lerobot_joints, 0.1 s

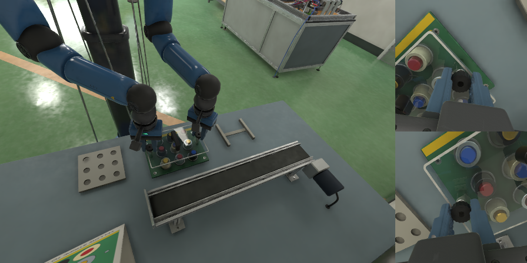R joints -50 11 77 0 -88 -118, 349 109 75, -1 0 -100, 21 98 0, 26. L joints 19 -15 106 0 -90 118, 322 300 75, 0 1 -100, 69 73 0, 26. Torso joints 831. Base. Camera 729 117 614, -59 26 -76, 27 96 12
{"right_j1.pos": -50.1, "right_j2.pos": 11.1, "right_j3.pos": 77.1, "right_j4.pos": 0.5, "right_j5.pos": -88.4, "right_j6.pos": -118.0, "right_grip.pos": 28, "left_j1.pos": 18.8, "left_j2.pos": -15.5, "left_j3.pos": 105.5, "left_j4.pos": -0.4, "left_j5.pos": -90.0, "left_j6.pos": 117.9, "left_grip.pos": 28, "t1.pos": 830.6, "forward.pos": 0.0, "left.pos": 0.0, "turn_left.pos": 0.0}

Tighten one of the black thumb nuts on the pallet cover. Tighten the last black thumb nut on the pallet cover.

{"right_j1.pos": -50.0, "right_j2.pos": 11.0, "right_j3.pos": 77.2, "right_j4.pos": 0.5, "right_j5.pos": -88.2, "right_j6.pos": -91.2, "right_grip.pos": 22, "left_j1.pos": 18.9, "left_j2.pos": -15.5, "left_j3.pos": 105.5, "left_j4.pos": -0.1, "left_j5.pos": -90.0, "left_j6.pos": 90.8, "left_grip.pos": 21, "t1.pos": 830.6, "forward.pos": 0.1, "left.pos": 0.0, "turn_left.pos": 0.0}
